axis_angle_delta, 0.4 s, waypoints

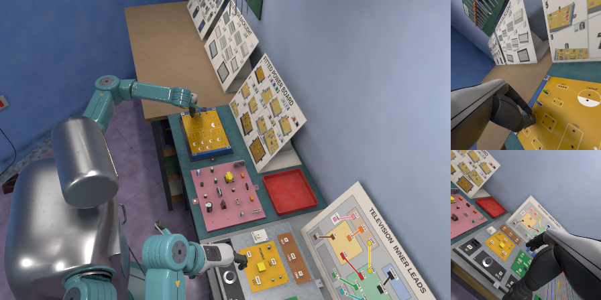R 403 -252 1120, 0 0 -100, 100 0 0, 96, tips 15 -12 123, 21 106 124, 4 106 125. L 506 521 899, 3 6 -100, -38 -92 -6, 0, tips 15 -37 124, 16 -56 126, 7 -45 63. Base. Camera 318 -536 1916, 20 61 -76, 96 -28 3

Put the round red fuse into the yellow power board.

right position: 0.0 0.0 0.0
left position: 0.0 0.0 0.1; rotation: 0.00 0.01 -1.00 13.4; thumb: 0.1 -1.2 -0.4; index: 0.2 1.2 -0.4; middle: 0.0 0.0 0.0
base: 0.0 0.0 0.0
